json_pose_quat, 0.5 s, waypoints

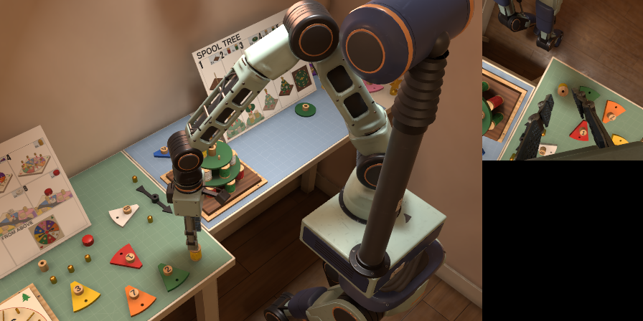R 274 354 94, 0 0 -100, -71 70 0, 46. Base. Camera -401 780 1125, 54 -46 -70, -65 -76 0
{"arm": {"position": [0.274, 0.354, 0.094], "rotation": [0.002, 0.387, -0.922, 0.000], "gripper": 0.046}, "base": [0.000, 0.000, 0.000]}

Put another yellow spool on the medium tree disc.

{"arm": {"position": [0.274, 0.355, 0.045], "rotation": [0.006, 0.384, -0.923, 0.001]}}
